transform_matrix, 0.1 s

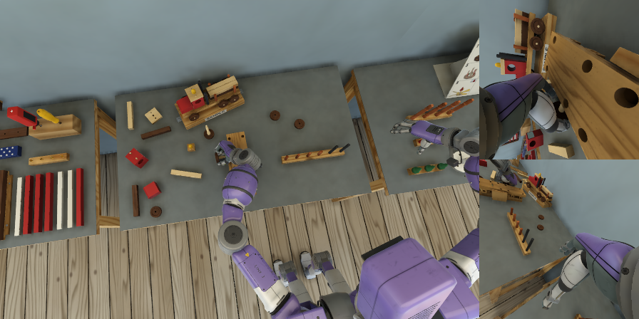R 509 -382 237, 0 0 -100, 88 48 0, 96, tips 15 -12 123, 21 106 124, 4 106 125, -13 107 122. L 684 303 45, -7 64 -77, -99 5 13, 27, tips 16 -18 124, 15 -75 125, 7 -45 63, -10 -43 56. Base. Camera 370 289 1181, 24 -6 -97, -26 -96 0
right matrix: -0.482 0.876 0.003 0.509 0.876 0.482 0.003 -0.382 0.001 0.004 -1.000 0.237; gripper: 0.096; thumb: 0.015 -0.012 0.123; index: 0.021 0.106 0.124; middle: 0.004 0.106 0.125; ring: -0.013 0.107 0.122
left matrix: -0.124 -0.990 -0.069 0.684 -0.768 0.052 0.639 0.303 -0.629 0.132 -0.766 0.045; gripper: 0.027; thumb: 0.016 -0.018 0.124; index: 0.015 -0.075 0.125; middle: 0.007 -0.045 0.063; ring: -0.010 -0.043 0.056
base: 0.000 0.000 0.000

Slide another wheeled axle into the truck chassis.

right matrix: -0.482 0.876 0.003 0.509 0.876 0.482 0.003 -0.382 0.001 0.004 -1.000 0.236
left matrix: -0.117 -0.989 -0.088 0.684 -0.851 0.054 0.523 0.296 -0.512 0.136 -0.848 0.046; gripper: 0.012; thumb: 0.017 -0.028 0.122; index: 0.016 -0.065 0.123
